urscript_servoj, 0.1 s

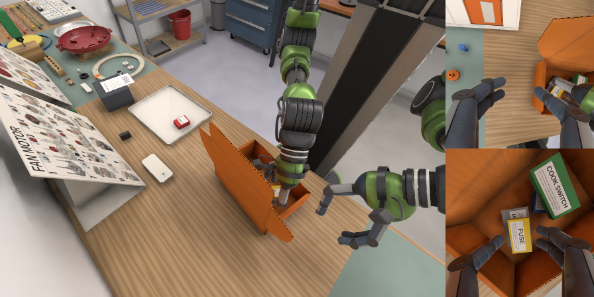R joints -37 3 95 2 -58 166, 473 53 852, 9 -8 -99, -68 -74 0, 51, tips 0 -34 145, 12 34 147, -12 33 146. L joints 16 -5 117 54 -101 77, 490 205 956, 41 -16 -90, -10 -99 13, 46, tips 0 32 145, 12 -31 147, -12 -32 147. Torso joints 692. Base. Camera 751 143 1391, -41 -43 -80, -74 68 1
servoj([-0.6376, 0.0556, 1.6610, 0.0361, -1.0101, 2.8999]) # right
rq_move(152) # right
set_thumb([0.000, -0.034, 0.145]) # right
set_index([0.012, 0.034, 0.147]) # right
set_middle([-0.012, 0.033, 0.146]) # right
servoj([0.2708, -0.0905, 2.0371, 0.9474, -1.7572, 1.3499]) # left
rq_move(162) # left
set_thumb([0.000, 0.032, 0.145]) # left
set_index([0.012, -0.031, 0.147]) # left
set_middle([-0.012, -0.032, 0.147]) # left
set_torso([0.692])
set_base([0.000, 0.000, 0.0000])

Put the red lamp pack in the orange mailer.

servoj([-0.6060, 0.0291, 1.8609, 0.0084, -1.1835, 2.9296]) # right
rq_move(150) # right
set_thumb([0.000, -0.035, 0.145]) # right
set_index([0.012, 0.035, 0.147]) # right
rq_move(161) # left
set_base([0.000, 0.000, 0.0002])
